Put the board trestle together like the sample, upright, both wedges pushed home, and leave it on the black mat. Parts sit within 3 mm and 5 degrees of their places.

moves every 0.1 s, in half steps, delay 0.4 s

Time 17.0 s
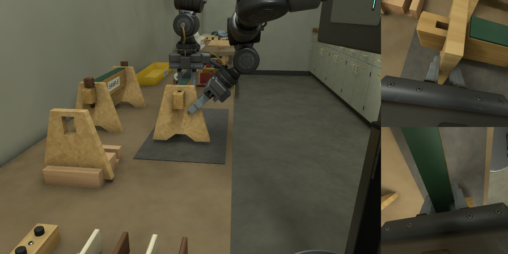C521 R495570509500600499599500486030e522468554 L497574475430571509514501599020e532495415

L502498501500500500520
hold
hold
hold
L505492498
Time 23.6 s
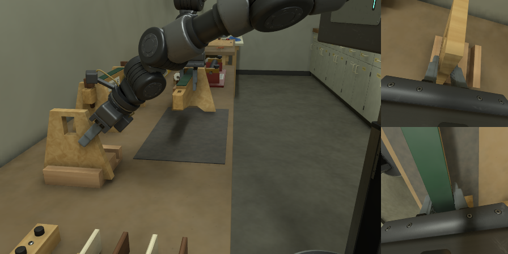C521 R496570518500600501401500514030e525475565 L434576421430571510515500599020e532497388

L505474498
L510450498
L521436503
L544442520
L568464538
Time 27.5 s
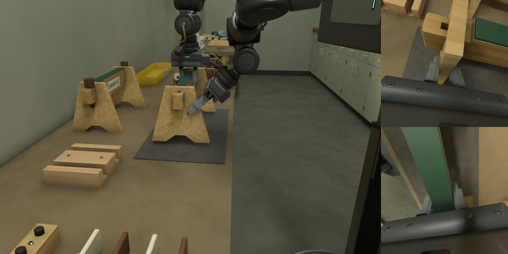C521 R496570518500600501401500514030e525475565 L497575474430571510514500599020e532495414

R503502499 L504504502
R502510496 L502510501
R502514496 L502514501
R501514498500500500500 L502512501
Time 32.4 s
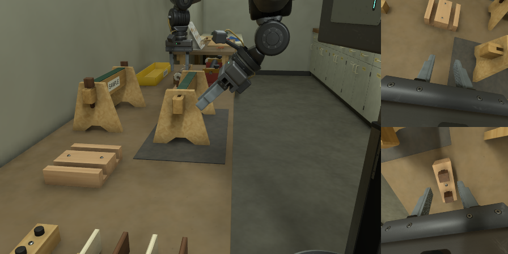C521 R487566590500600500401500513053e544473594 L502557430430571510514500599040e534473373

R500540496500502500500
R498554495500502500494
R500554496
R501548498500500500497
R502536501
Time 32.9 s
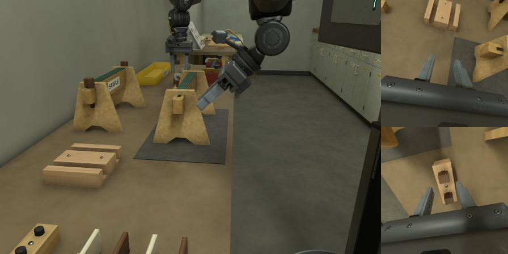C521 R487569590500600500401500514047e543476594 L502557430430571510514500599040e534473373

R503526499
R501512498
hold
hold
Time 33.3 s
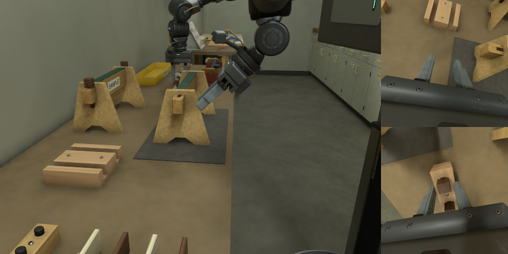C521 R487580589500600500401500514038e541482592 L502557430430571510514500599040e534473373

R500500500500500500462
hold
hold
hold
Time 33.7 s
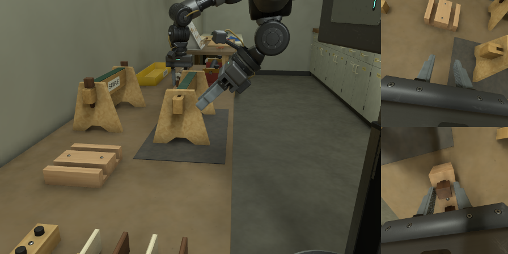C521 R487582589500600500401500514038e541483592 L502557430430571510514500599040e534473373

hold
hold
R500488500
R500472500
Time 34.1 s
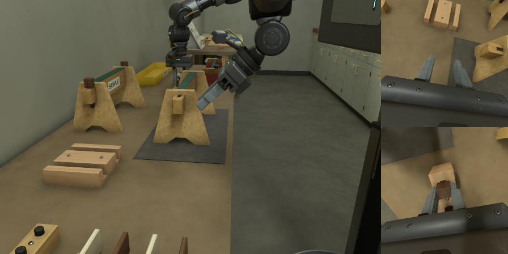C521 R487582589500600500401500514025e541483592 L502557430430571510514500599040e534473373

R500450500
R503430499
R503416497
R504412491
R516416470e517448510
R529422447e521450512
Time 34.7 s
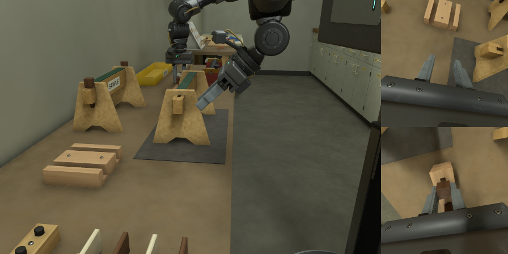C521 R487575589500600500401500514025e543478594 L502557431430571510514500599040e534473373

R536424433e523456513
R536426431498500499500e516452503
R535430430e514446498
R535436428e511440490
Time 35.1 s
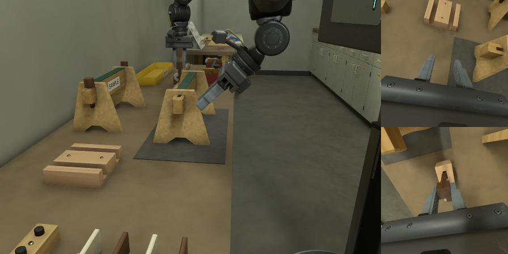C521 R489558585500600500401500514025e546468596 L502557431430571510514500599040e534473373

R534456427496500500500e510456493
R531478433491500500500
R523494447491500500500
R513502467494500499500
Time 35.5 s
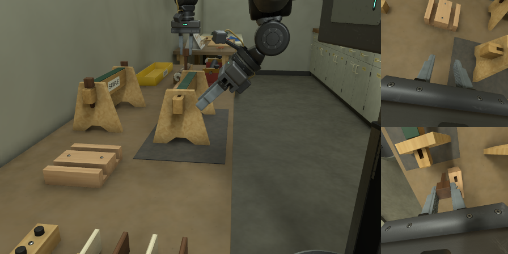C521 R496543571499600500401499515025e550457596 L502557430430571510514500599040e534473373

R508504484
hold
hold
hold
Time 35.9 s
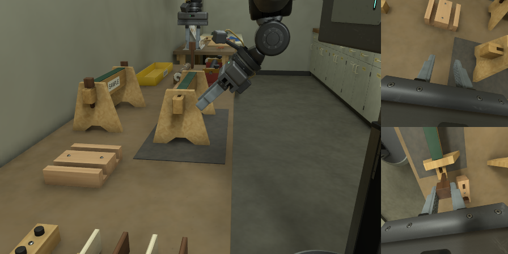C521 R502539559499600495401500515025e551455596 L502557430430571510514500599040e534473373

R501506498
R501512498
R499516497
R498516499
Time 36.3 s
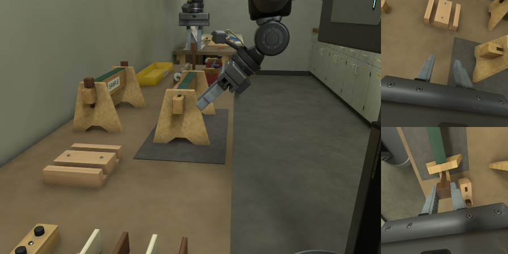C521 R502539558499600495401500515025e551455596 L502557430430571510514500599040e534473373

R500516500
R501514498
R501514498
R500512500
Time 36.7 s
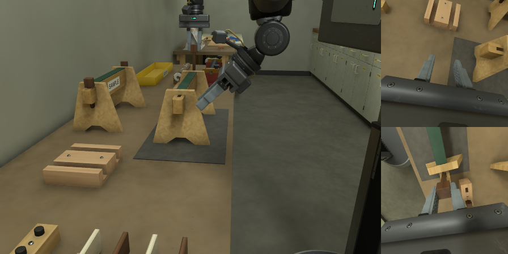C521 R502542557499600495401500515025e550457596 L502557431430571510514500599040e534473373

hold
R500502500
hold
hold
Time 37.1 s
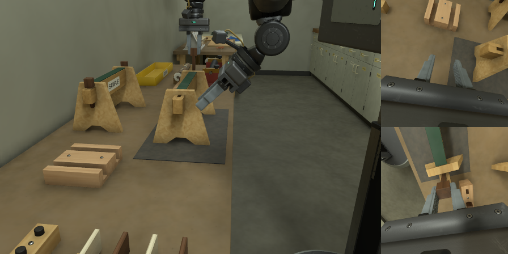C521 R502545557499600495401500514025e549458596 L502557430430571510514500599040e534473373

R501510498
R501524498
R499540497
R500550496
R500554496e490522498
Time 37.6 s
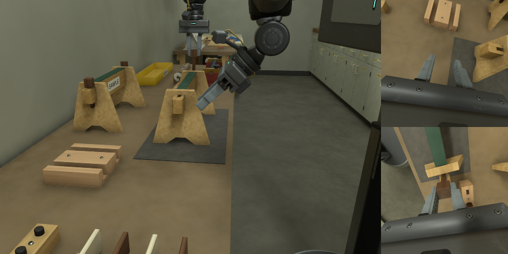C521 R502546557499600495401500515025e549459596 L502557430430571510514500599040e534473373

R502550496e489522495
R502540496e491520496
R500528496e496516500
R499536497e496518500
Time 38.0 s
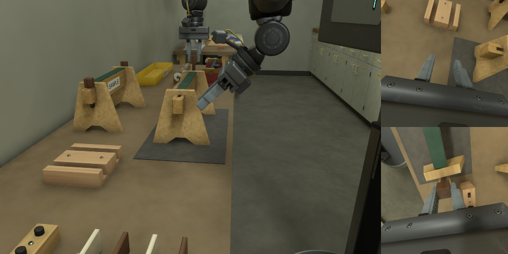C521 R502556557499600495401500514025e547464596 L502557431430571510514500599040e534473373

R501542498e497518501
R501544498
hold
hold
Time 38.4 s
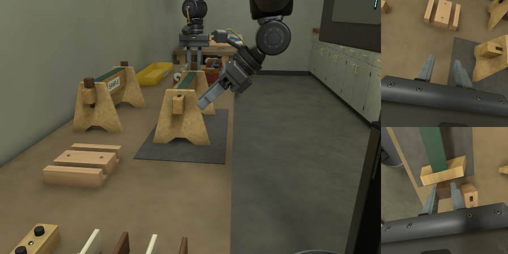C521 R502558556499600496401500515025e546465595 L503556430430571510514500599040e534473373

hold
R501544503
hold
R502544505
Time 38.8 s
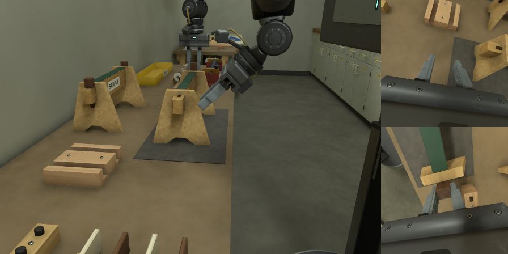C521 R502558556499600495401499515025e546465594 L503556430430571510514500599040e534473373

R501544507
hold
hold
hold
R501536503
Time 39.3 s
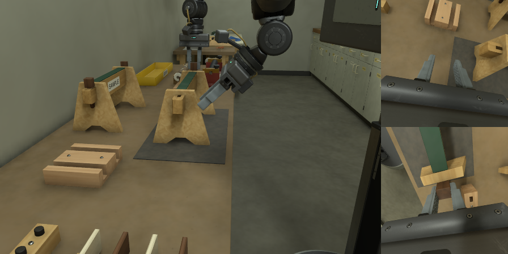C521 R502558557499600494401499514025e546465595 L503556430430571510514500599040e534473373

R501528503
R501518503
R501508503500498500500
R501500503
R500494500
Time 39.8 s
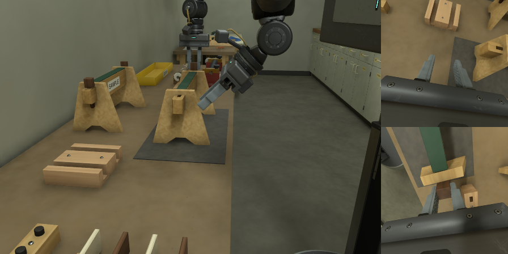C521 R502558557499600494401500514025e546465595 L503556430430571510514500599040e534473373

R500492500
hold
hold
hold
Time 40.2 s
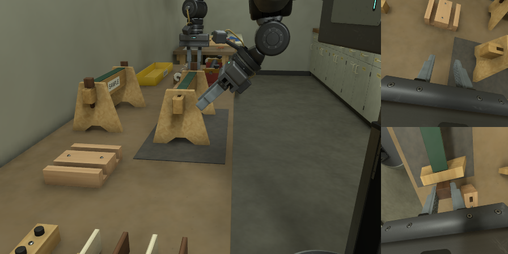C521 R502558557499600494401500514025e547465596 L502557430430571510514500599040e534473373

hold
hold
R501506498
R501510498500498500500
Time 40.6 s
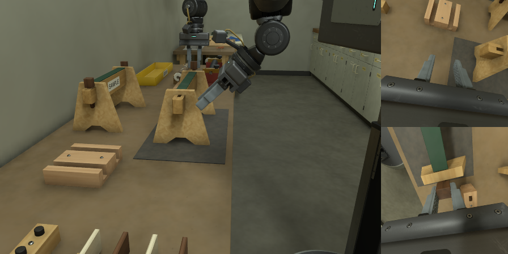C521 R502557557499600494401500514025e547464596 L502557430430571510514500599040e534473373

R500512500
R500512500
hold
R502504501
hold
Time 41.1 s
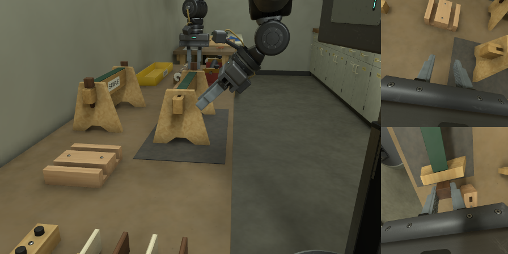C521 R502559557499600494401500513025e547465596 L502557430430571510514500599040e534473373

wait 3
R502502501
hold
hold
L500500500
hold
hold
R501506503
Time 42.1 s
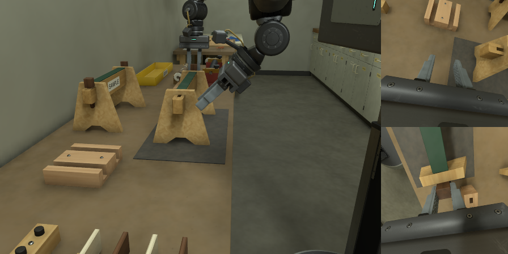C521 R502560557499600494401499513025e547466596 L502557430430571510514500599040e534473373

R501512503
R503516503503498499500
R503522503
R503526503
R503530503
hold
R503530503501498498500
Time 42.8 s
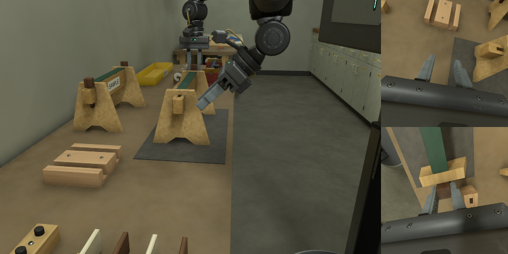C521 R502560557499600494401499512025e546466596 L503557430430571510514500599040e534473373

hold
hold
hold
R502532505503496499500
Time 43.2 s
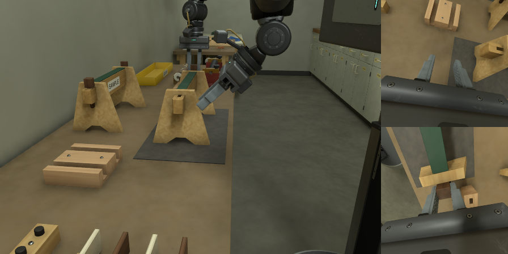C521 R502560557499600494401499512025e546466596 L503557430430571510514500599040e534473373

Re496522500
R500534504501492498500
R500536504501490498500
hold
R500538504501490498500
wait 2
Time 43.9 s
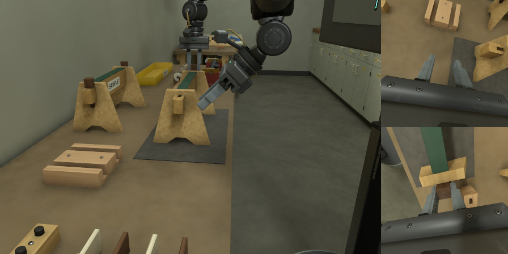C521 R502560557499600494401499510025e546468596 L503556430430571510514500599040e534473373

hold
hold
hold
R500536504501496498500
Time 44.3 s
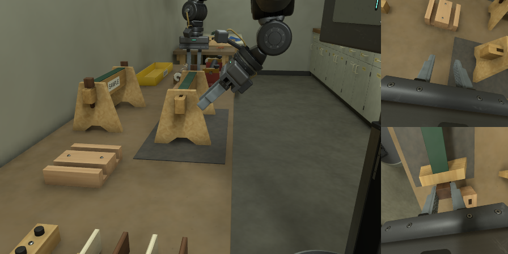C521 R502560557499600494400499509025e546468596 L503556430430571510514500599040e534473373

R500536504501498498500
R500536504501500498500
R500534504501500498500
R499532506501500498500
R499532506501500498500
R499532506501502498500
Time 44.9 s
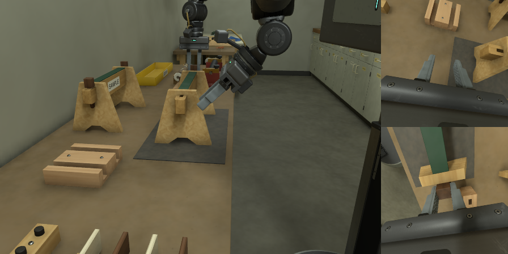C521 R502561557498600494401499510025e546468596 L503556430430571510514500599040e534473373

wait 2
R499518506
R499508506501500498519
R499506506
R499504506
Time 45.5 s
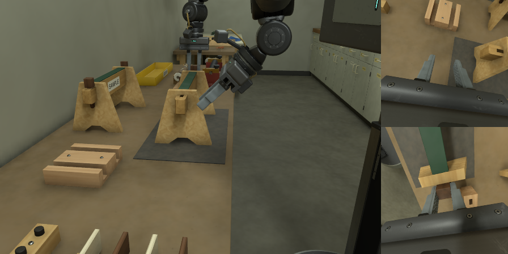C521 R502561557498600494401499511025e546468596 L503556430430571510514500599040e534473373

hold
hold
hold
hold
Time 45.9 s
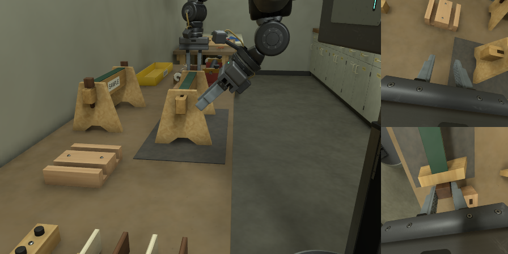C521 R502562558500600494401500511043e547468596 L502557430430571510514500599040e534473373

R500490500
R501476503
R499454511497502501500
R496442522496502500503
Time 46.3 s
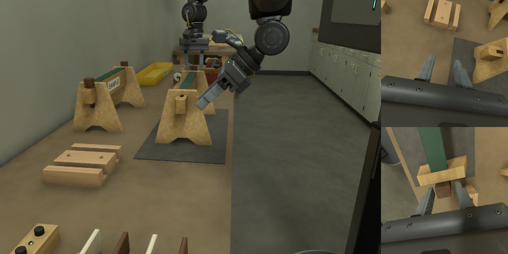C521 R502561558499600495401500511044e546468596 L502557430430571510514500599040e534473373

R490462550490502502500
R482498577484500501500
R478524595481502502500
R476532599479502501500
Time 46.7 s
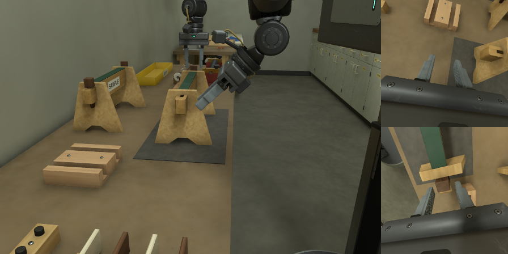C521 R501552561499600492401500512044e549465598 L502557430430571510514500599040e534473373

R478530595479502503500
R477528593480502504504
R479526594480502504500
R478528591481502502500
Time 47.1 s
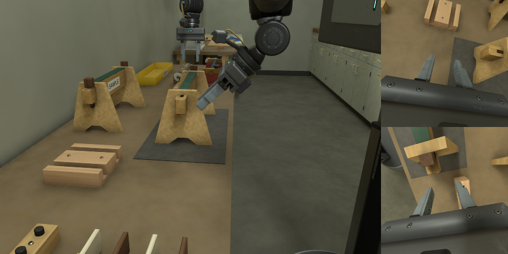C521 R497556580498598479401501513047e556469605 L502557431430571510514500599040e534473373

R478528589483502503500
R479526578486502502500
R485518557490502502500
R489508533495500502500
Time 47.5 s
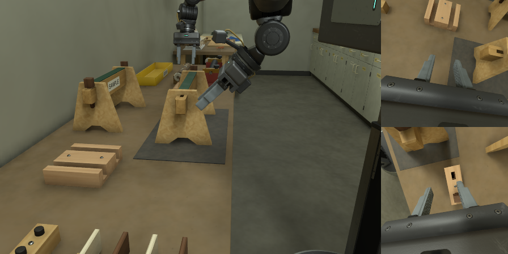C521 R492562599496593465401501514051e554475604 L503557430430571510514500599040e534473373

R497500516
hold
hold
hold
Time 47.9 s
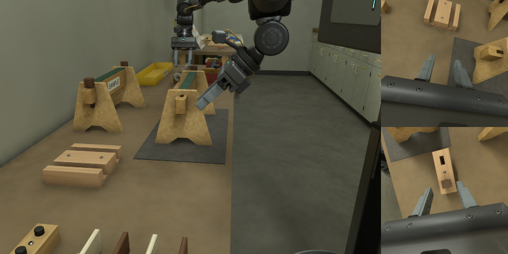C521 R489565609494591458401500514051e544483595 L502557430430571510514500599040e534473373

hold
hold
hold
R499498497
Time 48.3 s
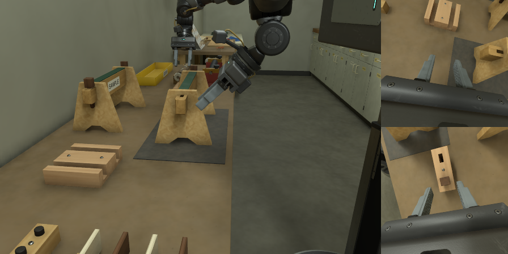C521 R490565609494591458401500514051e543483595 L502557431430571510514500599040e534473373

hold
hold
hold
R500510496
R500522491499500502497
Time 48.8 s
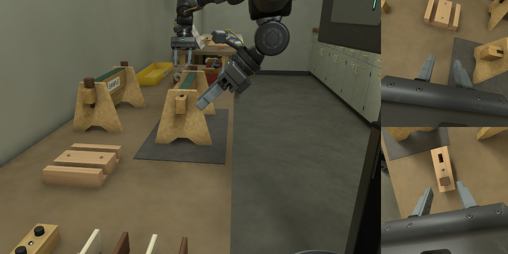C521 R489564609494591459401500514051e543483594 L502557430430571510514500599040e534473373

R499542482
R499556478
R498558481500500500494
R498550486500500500490
R498538490
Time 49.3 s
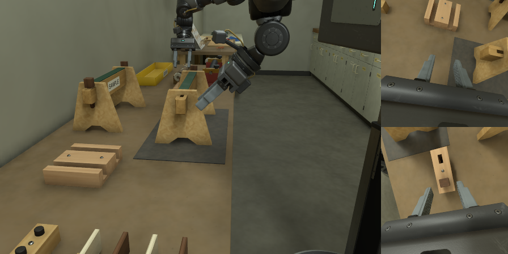C521 R489569607493591458401499514048e544486595 L502557430430571510514500599040e534473373

R499526493
R502514496
hold
hold
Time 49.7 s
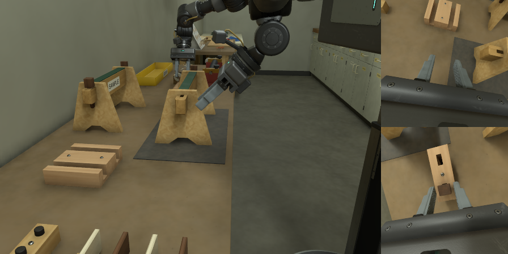C521 R489579604494591458401500514038e543492594 L502557430430571510514500599040e534473373

R500498500500500500462
hold
hold
R500500500
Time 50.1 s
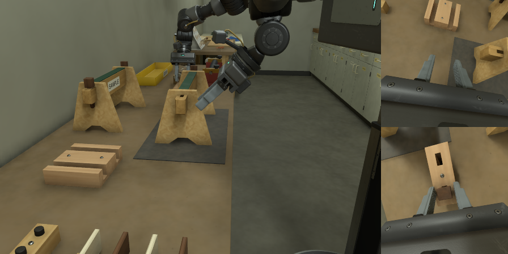C521 R489581604494591458401500514038e544494594 L502557430430571510514500599040e534473373

hold
hold
hold
hold
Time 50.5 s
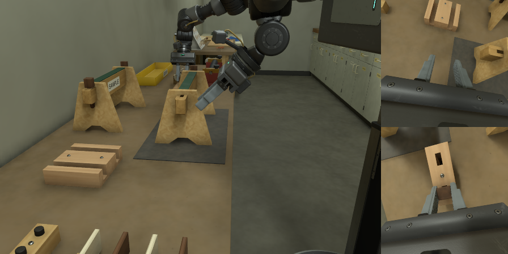C521 R489581604494591458401500514025e543494594 L502557430430571510514500599040e534473373

R500486500
R500470500
R500442500
R502422496
R501408487
R501406474
R502412448
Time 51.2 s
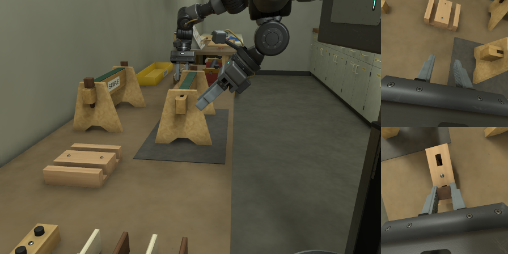C521 R489576604494591458401500514025e544489595 L502557431430571510514500599040e534473373

R501418426
R503422413
R503424409
R502430406
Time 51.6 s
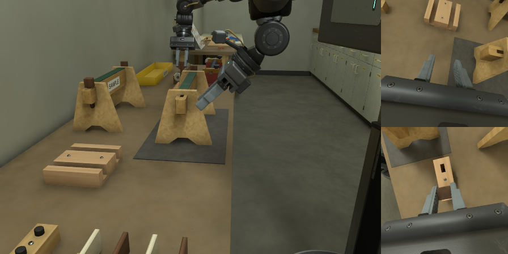C521 R489559600493591458401499514025e549476600 L502557430430571510514500599040e534473373

R500436401e507462499
R501452393e503468497
R503468389e492482490
R503484384e484494486
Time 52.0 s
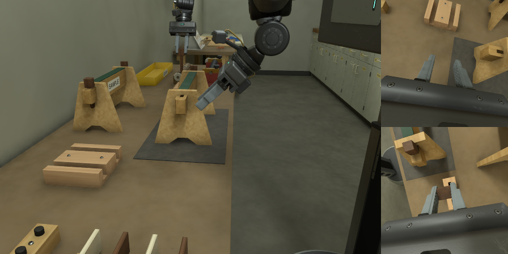C521 R489542580493591459401499514025e555470604 L502557430430571510514500599040e534473373

R504494383
R504498383
R504500383
R504500383
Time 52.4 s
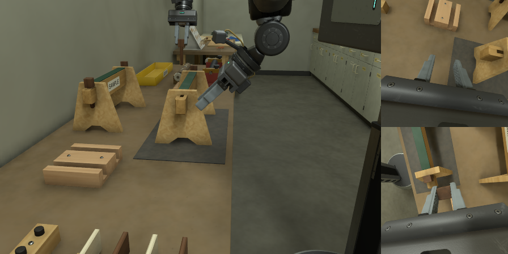C521 R490535558494591459401500514025e554465602 L502557430430571510514500599040e534473373

R504500383
R504500383
R504500383
R504500383
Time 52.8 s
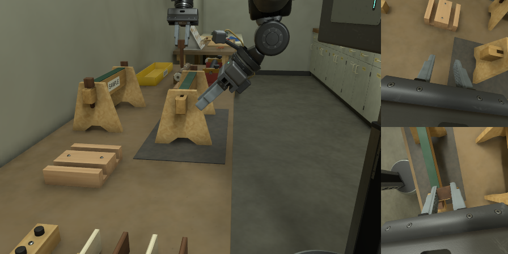C521 R490535537494591459401500514025e547466596 L502557430430571510514500599040e534473373

R504498383
R504500383
R504500383e454496419
R504502387e458494414
